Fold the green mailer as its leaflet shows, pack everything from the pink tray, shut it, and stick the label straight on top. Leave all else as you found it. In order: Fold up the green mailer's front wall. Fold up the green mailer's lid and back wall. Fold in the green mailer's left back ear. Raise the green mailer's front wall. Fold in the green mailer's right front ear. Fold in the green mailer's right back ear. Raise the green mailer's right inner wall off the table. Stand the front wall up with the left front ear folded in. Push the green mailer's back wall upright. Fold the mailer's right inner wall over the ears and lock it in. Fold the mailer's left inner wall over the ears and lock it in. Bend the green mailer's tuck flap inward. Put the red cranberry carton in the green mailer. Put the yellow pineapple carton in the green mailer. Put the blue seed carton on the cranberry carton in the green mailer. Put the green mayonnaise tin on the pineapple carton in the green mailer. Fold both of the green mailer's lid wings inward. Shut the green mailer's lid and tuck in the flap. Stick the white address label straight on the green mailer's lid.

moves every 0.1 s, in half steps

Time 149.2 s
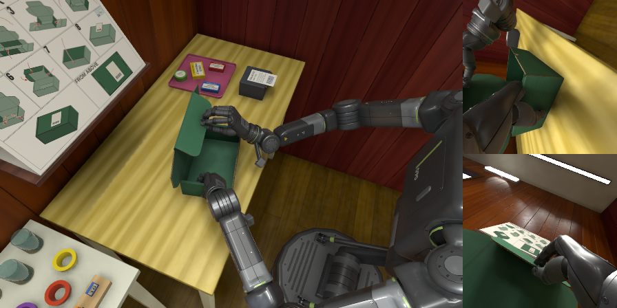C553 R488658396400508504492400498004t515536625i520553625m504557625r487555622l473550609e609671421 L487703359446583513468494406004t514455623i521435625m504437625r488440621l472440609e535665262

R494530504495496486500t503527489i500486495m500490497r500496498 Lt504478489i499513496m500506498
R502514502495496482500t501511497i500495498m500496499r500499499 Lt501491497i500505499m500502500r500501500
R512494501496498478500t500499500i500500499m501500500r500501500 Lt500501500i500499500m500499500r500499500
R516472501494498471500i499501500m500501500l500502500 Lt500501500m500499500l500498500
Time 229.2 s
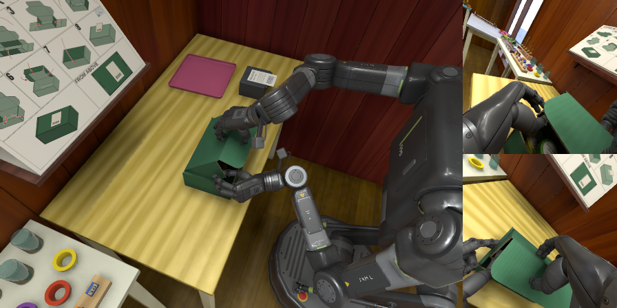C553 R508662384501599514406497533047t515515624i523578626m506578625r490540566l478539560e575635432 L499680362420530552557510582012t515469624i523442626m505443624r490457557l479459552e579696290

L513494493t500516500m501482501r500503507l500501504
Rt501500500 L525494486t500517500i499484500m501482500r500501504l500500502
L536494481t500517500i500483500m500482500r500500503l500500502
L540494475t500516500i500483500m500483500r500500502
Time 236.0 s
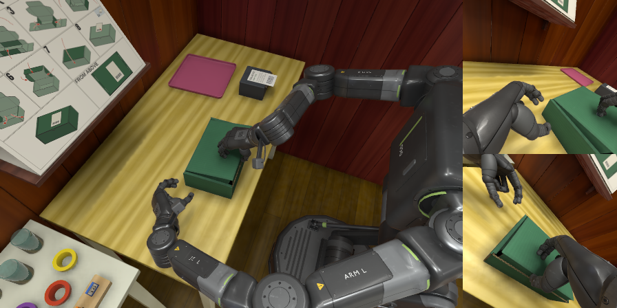C553 R511682383503599513405499532041t515520624i522579625m506575625r490541563l478539557e579646433 L471687355547555569581504442047t515485624i524422625m506423625r490460566l479461559e528636269

R508538501492498473500i502498501r500500502l501500502 L497446436487492517500
R510540501i502498501r500500502 L498452446489492515500
Ri501498500l500500502 L500468472493496509500
Rr500499501l500500501 L505488492
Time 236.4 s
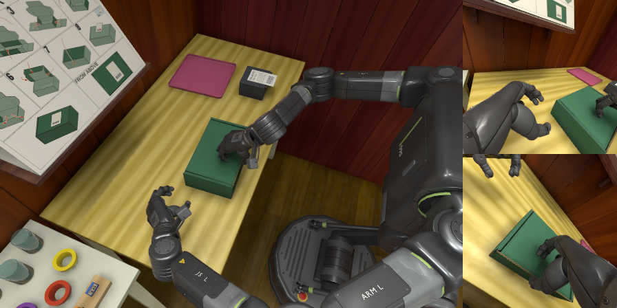C553 R512686383513599510406509531046t515516624i523577625m506578625r490541565l478539559e579647432 L470679344537564567583509445047t515485624i524422625m506423625r490460566l479461559e532627256

Ri502500501
hold
Ri501500501
hold
Ri501501501 L502498502
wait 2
L502496502
hold
Rt500501500i500498500
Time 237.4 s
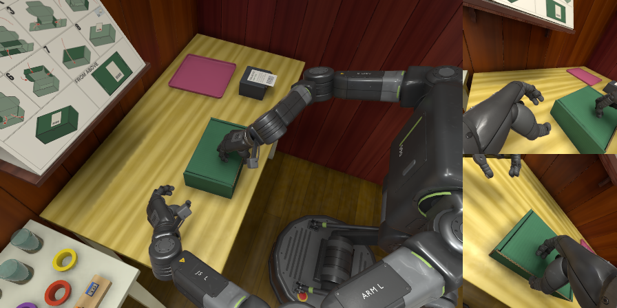C553 R512686383513599510406509532046t515516624i524577626m506578625r490540566l478539559e579647432 L470679344538564567583509445047t515485624i524422625m506423625r490460566l479461559e532627256

R508490505502500498500t500505500i500494499m500496500
R513462513502500500500
R525452540503500510500t500504500i500496500m500496500e518478546
R544464574504498522500t500503500m500496500
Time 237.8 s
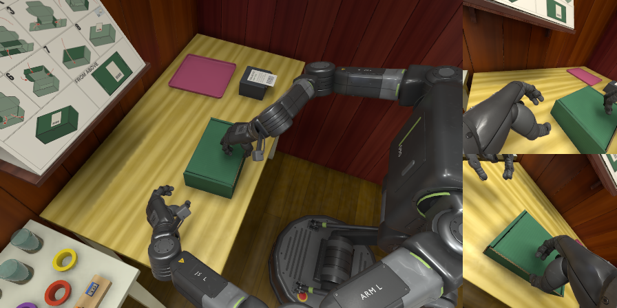C553 R515680388509599512405505531036t515521624i524571625m506574625r490540566l478539559e580645436 L469679344538564567583509445047t515485624i524422625m506423625r490460566l479461559e532626256

R559484597508498529500t500504500i499498500m500498500
R562490599508498531500t500499500i500499500m500500501
R560492599508500531500t500502500i500498500m500499500
R558494599506498531500t499500500i500501500e612498585
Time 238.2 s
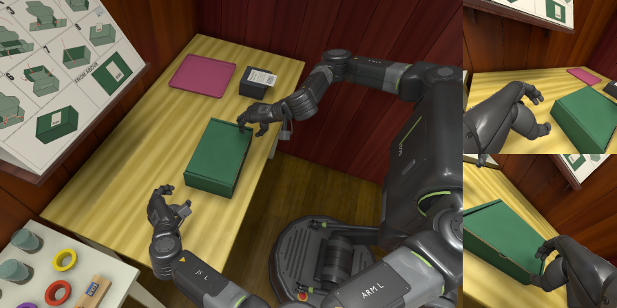C553 R526678409486598517406482530033t515523624i524570625m506572625r490540566l478539559e598646456 L470679344538564567583509445047t515485624i524422625m506423625r490460566l479461559e532626256

R558494599506498531500i500501500e624492580
R560494599508498531500e633488569
R560494599508500531500e638486557
R560498599507500533500e645478546
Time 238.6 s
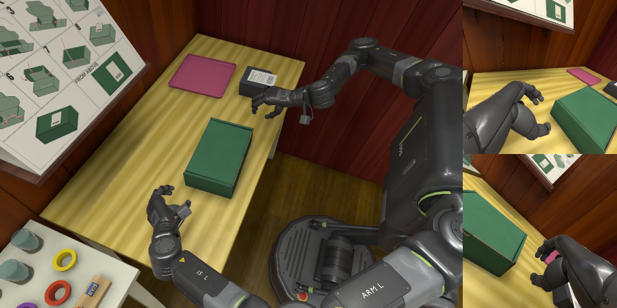C553 R537677430465591521413460528033t514523624i524571625m506571625r490540566l478539559e625644471 L470679344538564567583509445047t515485624i524422625m506423625r490460566l479461559e532627256

R558502599507498533500t501500500
R558504599508498531500
R558508599508498531500
R558508601507500533500
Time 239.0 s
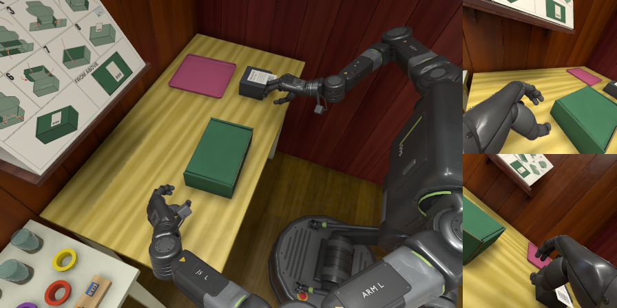C553 R548678450445580525424440524033t515523624i524571625m506571625r490540566l478539559e655637475 L470679344538564567583509445047t515485624i524422625m506423625r490460566l479461559e532627256

R558510599507498533500
R559510597508498531500
R558510599508498531500
R555508597507498533500
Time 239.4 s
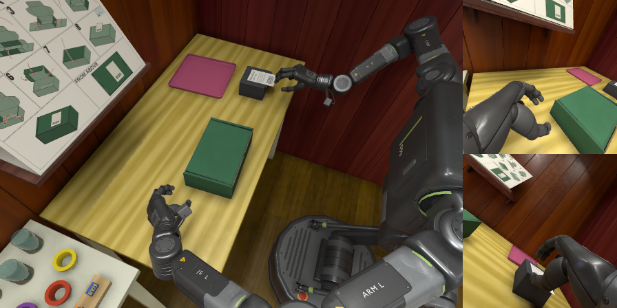C553 R559680471429564528439423520033t515523624i524571625m506571625r490540566l478539559e671627474 L470679344538564567583509445047t515485624i524422625m506423625r490460566l479461559e532627256

R547516590506498531500
R540528581506498529500
R520544558502498520500
R498556528
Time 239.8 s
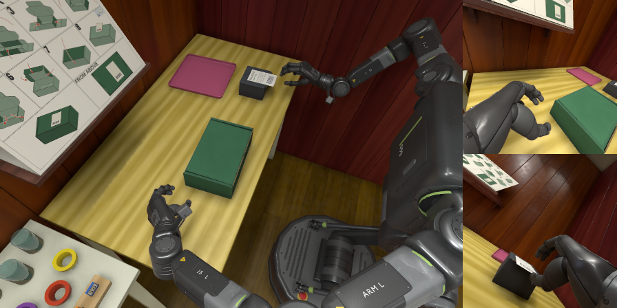C553 R565687486418551528452414516033t515523624i524571625m506571625r490540566l478539559e672628473 L470679345537564567583509445047t515485624i524422625m506423625r490460566l479461559e532627256

R487544507500500502500
hold
R498500500
hold
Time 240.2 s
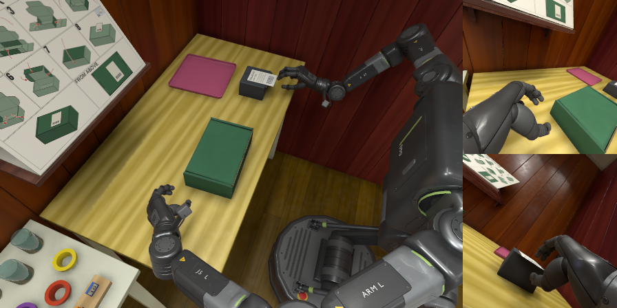C553 R564691487418550528452414516033t515523624i524571625m506571625r490540566l478539559e669633473 L470679345537564567583509445047t515485624i524422625m506423625r490460566l479461559e532627256

Rt500501500i500499500
R488498503t500504500i500495500m500496500 L511498517496508504500
R473498508e482510503 L525494544489520509500
R461498513t500504500i500495500m500496500e476514504 L535490563487528513500
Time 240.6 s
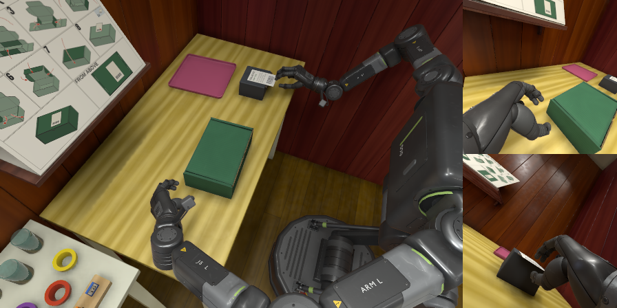C553 R561691487418550528452414516026t515526624i524567625m506568625r490540566l478539559e667634474 L472679348540567562579509440047t515485624i524422625m506423625r490460566l479461559e530625259

R459498515t500504500i500495500m500496500 L537490567485530513500
R471500508t499504500i500495500m500496500 L539492565485530513500
Rt499504500i500495500m500496500 L537488565485530513500
Rt500504500i500495500m500496500 L539490563485530513500
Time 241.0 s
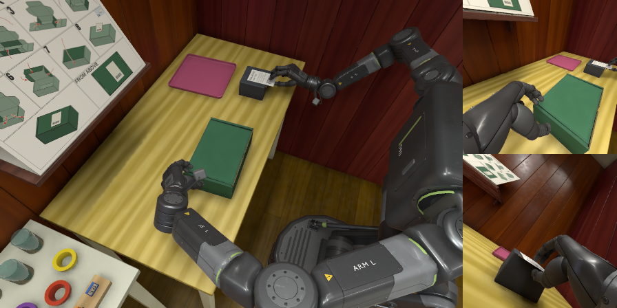C553 R555691490418550528452414516015t515531624i524560626m506563625r490540566l478539559e664637474 L481677363545578543562508422047t515485624i524422625m506423625r490460566l479461559e526621269

Rt500504500i500495500m500496500 L539488563485530515500
Rt500504500i500494500m500496500 L539490561485530513500
Rt500504500i500494500m500496500 L537490563487530513500
Rt500504500i500494499m500496500 L527494544491522509500
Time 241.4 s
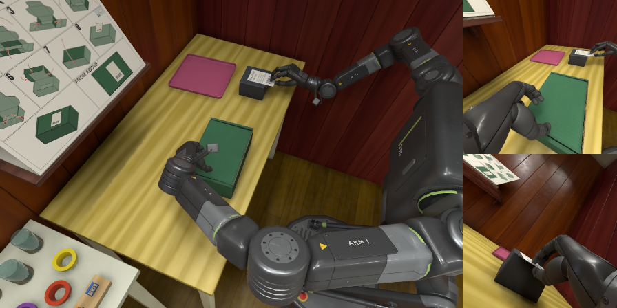C553 R555691490419550529452414516005t515536624i524554626m506558625r490540566l478539559e664637474 L488676376545586525543504410047t515485624i524422625m506423625r490460566l479461559e523616282

Rt500504500m500496500 L515496519
R500496498t500505500i499499500m500496501
Rt500501499m500496500
Rt500503499i499497499m500500499
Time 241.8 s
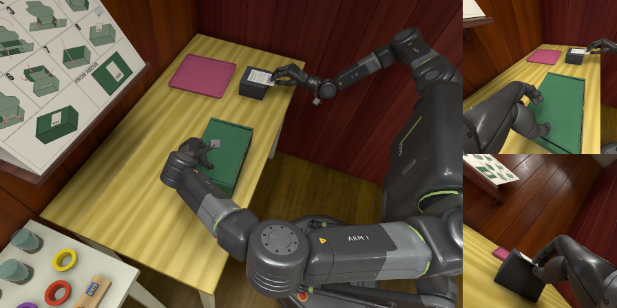C553 R555691490418550529452414516001t515537625i524554626m506554626r490540566l478539559e664637474 L489676377544587523541504409047t515485624i524422625m506423625r490460566l479461559e523616285

Rt501508498i499494498m500498498r500500499l501500499 L500498498
Rt501514496i498492497m500496498r500500497l501500497
Rt502515495i498491497m500495498
Rt501513495i498490496m499494497r500500497l501500497
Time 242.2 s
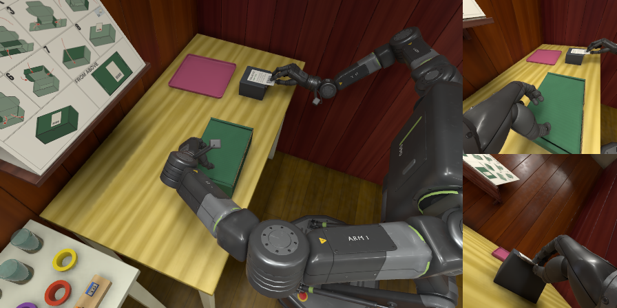C553 R555691490418550529453413516000t515540624i524553626m507554625r490540563l479539557e664637474 L489676377544586523541504409047t515485624i524422625m506423625r490460566l479461559e523616285

Rr500500497
Rl500500498
Rr500500497l500500498 L498498496
Rl500501498
Rm500495498r500501497l500501498
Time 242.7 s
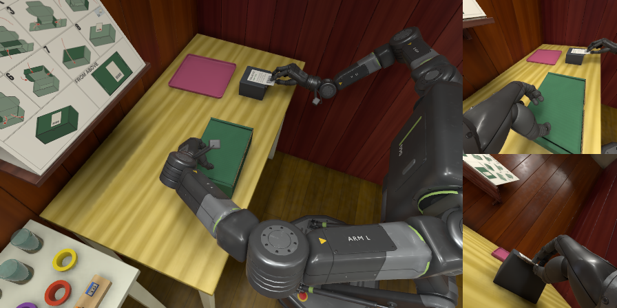C553 R555690490418550529453413516000t515540624i525553626m506553624r490540559l479540554e664637474 L489676377544586524541504409047t515485624i524422625m506423625r490460566l479461559e523616285

hold
hold
R502486496r500501499l500501499 Lt500496500i500504500m500503500
R506472496 Lt500490500i500509500m500509500
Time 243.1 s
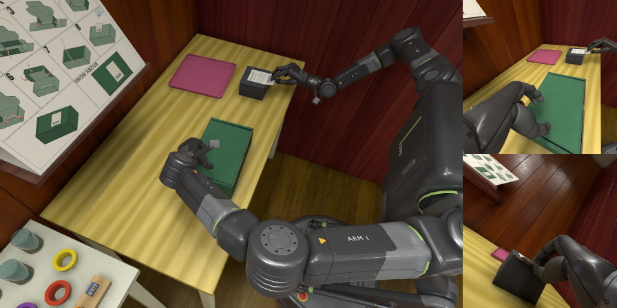C553 R555689490418550529453414517000t515541624i525552626m506553625r490541557l478541552e664636474 L489676377544586523541504409043t515482624i524425625m506424625r490460566l479461559e523616285

R511456493 Lt500488500i500512500m500511500
R517448491t501511496r500501499l500501499 Lt500489500i500512500m500512500
R519438489 Lt500499500i500501500m500501500
R521434488 Lt501495498i499502499m500503499r500500499l500500499
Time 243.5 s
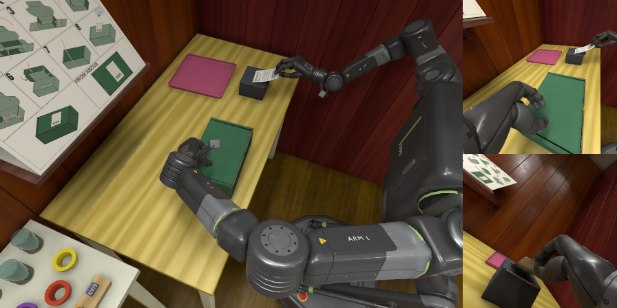C553 R558679488419550529452414517000t515541623i525551625m506553625r490542556l478542551e669629474 L489676377544586524541504409023t515472624i524435625m506434625r490460566l479461559e523616285

R514434475t501510497r499501499 Lt500497500i500503500m500504500r499500500l501500500
R501440458 Lm500504500
R479458438 Lt500498501m500502501r500500501l500500501
R462476423 Lt500497500m500502500
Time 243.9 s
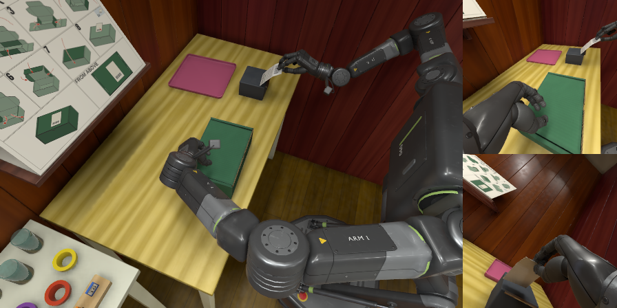C553 R557668479419551529452414516000t515541624i524551625m506553625r490543556l478542551e673623473 L489676377544586524541504409015t515468624i524439625m506438625r490460566l479461560e523616285

R451490414 Lt501492498i499504499m500505499r500500498l500500498
R447494412 Lt500499500i500501500m501500500r500501500l501500500
R447496412500498500500 Li500499500m500499500r500500501
R447496410e438554503 Lt499503501r500500501l500500501
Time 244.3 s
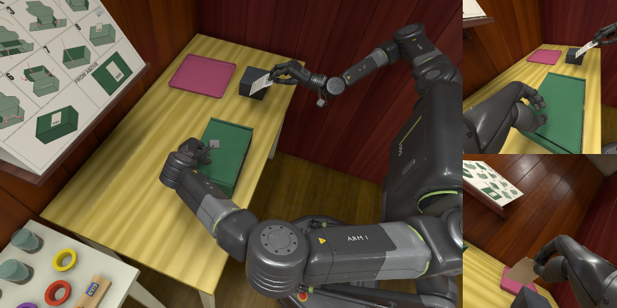C553 R546668461418551528452414516000t515541624i524551625m506553625r490543556l478542551e665633475 L489676377544586523541504409012t515466624i524440625m506440625r490460566l479461560e523616285

R449496412 Lm500499500
R447494412
R449496412
R449494412
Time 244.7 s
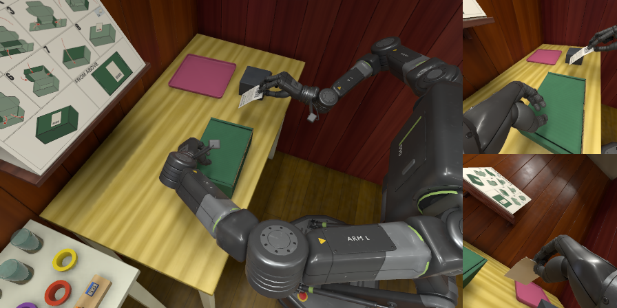C553 R535668443418551528452414516000t515541624i524551625m506553625r490543556l478542551e650646473 L489676377544586523541504409013t515467625i524439625m506439625r490460566l479461560e523616285

R449494412e416552477
R449496412500498500500e412548471
R449496412t502510496m499494496r500501500e413546463
R449496414e415546457
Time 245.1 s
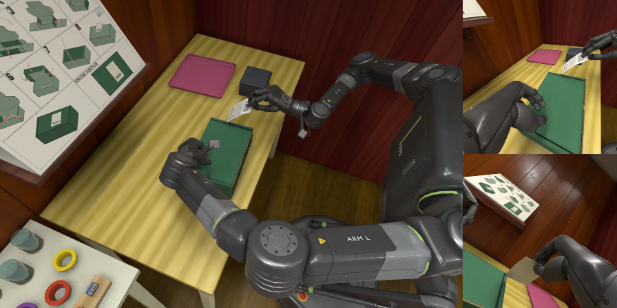C553 R526667427418551527452414516000t515541624i525551625m506553625r490543556l478542551e632656467 L489676377544586523541504409013t515467625i524439625m506439625r490460566l479461560e523616285

R449494414e416540451 L502498498
R449496414e416538445
R449496414e418532441
R449496414e423526438
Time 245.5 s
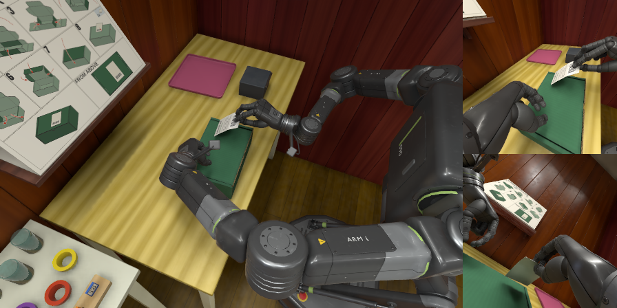C553 R513667407418551527452414516000t515541623i524551625m505553624r490543556l478542551e614664456 L489676376544586524541504409013t515467625i524439625m506439625r490460566l479461560e523616285

R451494414500498502500e425520434
R454494418
R472496448
R489496481
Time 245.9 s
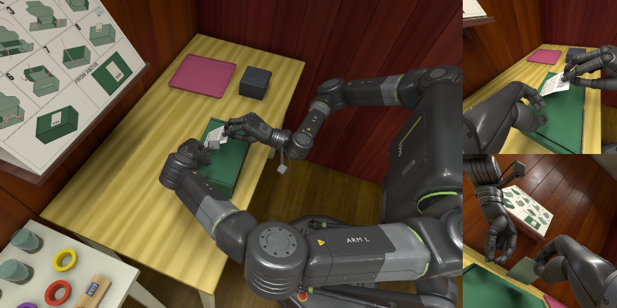C553 R505666394418550527452414515000t515541623i524551625m505553624r490543556l478542551e602668443 L489676376545586524541504409013t515467625i524439625m506439625r490460566l479461560e523616285

hold
hold
hold
hold
R504500500
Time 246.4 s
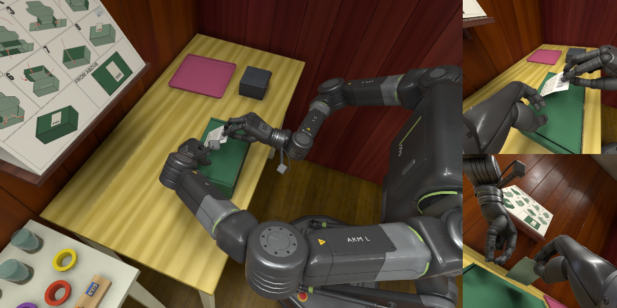C553 R505666394418550527452414515000t515541623i524551625m505553624r490543556l478542551e602668443 L489676376544586524541504409013t515467625i524439625m506439625r490460566l479461560e523616285

L504498502
hold
Rt502509497i497491496m500495498
hold
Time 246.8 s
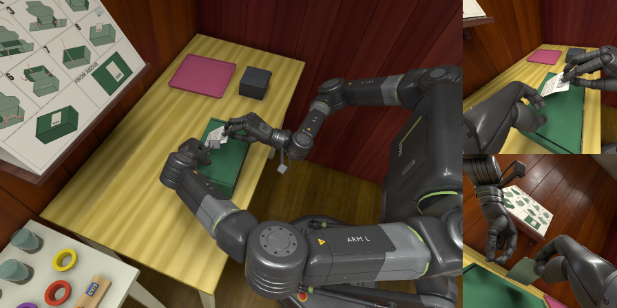C553 R505666394418550527452414515000t515541623i524551625m505553624r490543556l478542551e602668443 L489676377544586524541504409013t515467625i524439625m506439625r490460566l479461560e523616285

hold
R504520500
R506542498500502500500
R512548497e511516491
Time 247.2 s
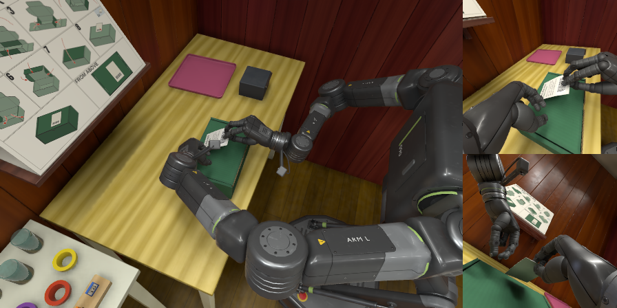C553 R506671394418550527452414516000t515541624i524551625m506553625r490543556l478542551e603670442 L489676377544586524541504409013t515467625i524439625m506439625r490460566l479461560e523616285

R519540493 L504498504
R523536494 L510504531
R523538494 L517510560
R516536497 L520514578498502500500
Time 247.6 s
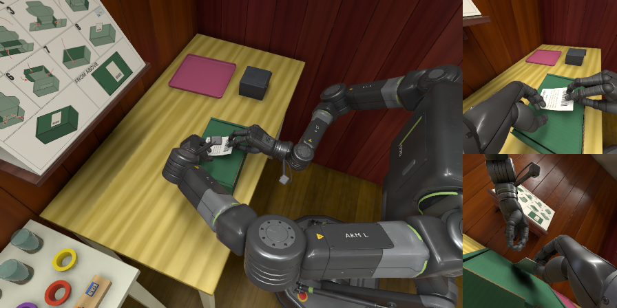C553 R509679393418550527452414516000t515541624i524551625m506553625r490543556l478542551e606673441 L490677382545586524541504409013t515467625i524439625m506439625r490460566l479461560e523616290

R512534499 L518514574
R506520498 L514508547
L507500517
R502498498 L502498500502500502500
